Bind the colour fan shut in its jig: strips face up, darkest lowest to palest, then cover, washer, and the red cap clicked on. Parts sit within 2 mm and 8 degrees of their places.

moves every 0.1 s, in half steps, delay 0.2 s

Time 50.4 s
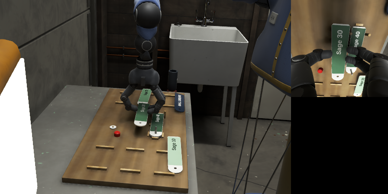C522 R502633540500600500600500491036t500469658i515527660m485527660e501508640

hold
R501498498500502500500
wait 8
R515496498
R528496497
R541498494501500498500e502484486
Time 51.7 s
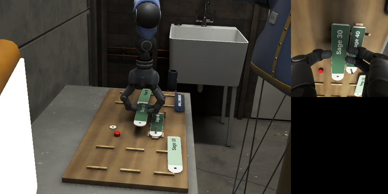C522 R502633540500600500600500490036t500469658i515527660m485527660e501509640

R549498495501500496500e504468478
R547498494e503478482
R538500496e500498492
R528500495499500498500e500504500
R518500496e499506502
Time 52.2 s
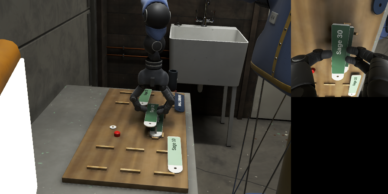C522 R512633539502600500600498490036t500469658i515527660m485527660e501504637

R509500498
R505502497
R504504499
R502508499
R502514499
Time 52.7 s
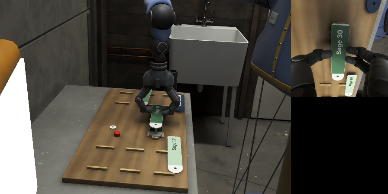C522 R516634539503600499599497490036t500469658i515527660m485527660e501504636

R502520499
R502522499
R502522499
R502516501
R502510501
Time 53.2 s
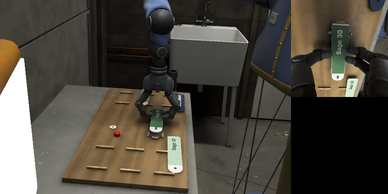C522 R516639539503600500599497490036t500469658i515527660m485527660e500508635

R502504499
hold
hold
Rt500502499i500499499m500499499
Rt500501500m500499500
Rt500499500i500501500m500501500
